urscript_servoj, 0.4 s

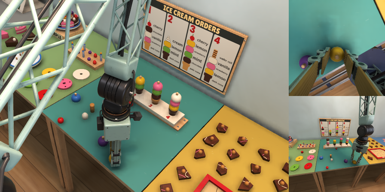R joints -15 57 140 0 -17 55, 489 121 29, 0 0 -100, -64 -76 0, 42. Torso joints 224. Camera 62 -288 883, 60 43 -67, 64 -76 9
servoj([-0.2566, 0.9913, 2.4426, -0.0032, -0.2888, 0.9601])
rq_move(194)
set_torso([0.224])

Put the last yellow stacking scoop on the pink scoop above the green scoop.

servoj([-0.2567, 0.9795, 2.4423, -0.0032, -0.2768, 0.9602])
rq_move(209)
